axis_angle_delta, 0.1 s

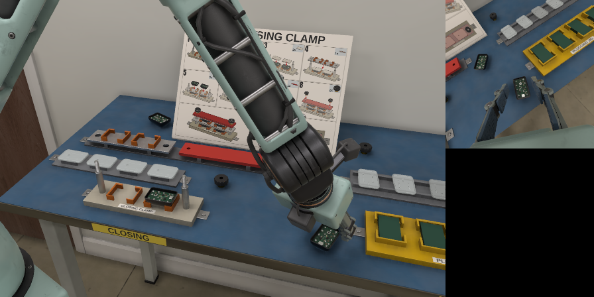R 481 -296 57, 58 -1 -82, -1 -100 0, 58. Base. Camera -45 -455 549, 68 50 -54, 59 -81 0

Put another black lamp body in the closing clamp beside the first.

position: -0.1 0.1 -1.3; rotation: 0.55 -0.41 -0.73 0.3
base: 0.0 0.0 0.0
